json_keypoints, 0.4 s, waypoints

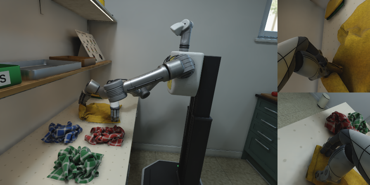R 492 66 817, 0 0 -100, -27 96 0, 47, tips 13 19 134, 25 82 135, 6 82 135, -11 83 131. L 776 -2 880, 42 4 -91, -43 89 -16, 0, tips 17 -43 135, 24 -58 136, 8 -59 137, -11 -52 132. Base. Camera 250 1104 1313, 8 -96 -26, -99 -10 7
{"right": {"points": [491.2, 65.5, 936.9, 500.7, 33.1, 816.9, 482.8, 98.1, 816.9], "thumb": [13.4, 18.8, 133.9], "index": [24.9, 82.4, 135.4], "middle": [6.3, 82.5, 135.1], "ring": [-11.5, 83.4, 131.3]}, "left": {"points": [726.3, -6.7, 988.8, 772.1, 6.8, 878.3, 780.7, -10.9, 881.5], "thumb": [17.1, -42.6, 135.2], "index": [24.5, -57.5, 135.9], "middle": [7.5, -58.8, 136.8], "ring": [-11.3, -51.9, 131.8]}, "base": [0.0, 0.0, 0.000]}

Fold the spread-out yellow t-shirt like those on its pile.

{"right": {"points": [491.2, 65.3, 934.9, 499.6, 36.3, 815.0, 483.8, 93.6, 814.8], "thumb": [14.3, 23.7, 133.9], "index": [24.9, 77.5, 135.3], "middle": [6.4, 77.5, 135.1], "ring": [-11.5, 78.4, 131.3]}, "left": {"points": [726.9, -6.5, 988.3, 772.6, 6.9, 877.7, 781.2, -10.8, 880.9], "thumb": [22.8, -84.6, 112.6], "index": [20.2, -34.1, 124.1], "middle": [5.7, -44.1, 129.3], "ring": [-11.3, -52.3, 131.6]}}
